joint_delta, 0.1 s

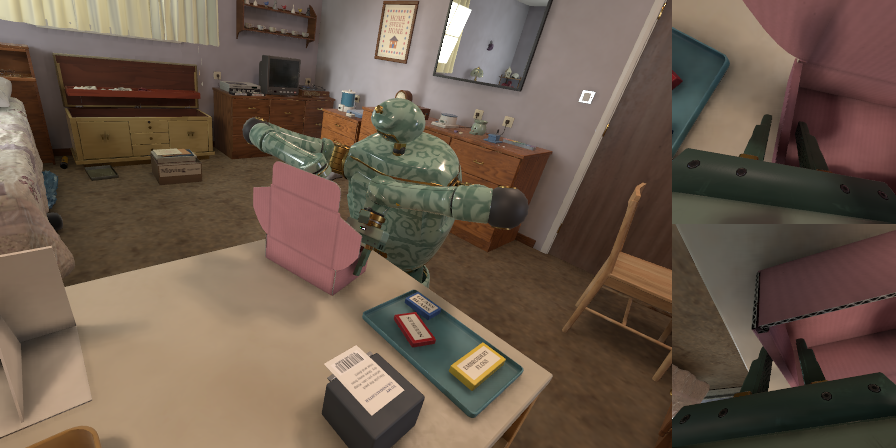R joints 133 40 -101 131 -137 100 -116, 540 -136 50, 49 -1 -87, 2 100 0, 32. L joints 137 30 -105 127 -134 96 -111, 544 95 49, 49 1 -87, -1 -100 -2, 32. Torso joints 92. Base. Camera 1215 465 550, -75 -49 -45, -59 80 13

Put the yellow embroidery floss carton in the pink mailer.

R554504536506561535474500 L553510539507560532475500 B500500500
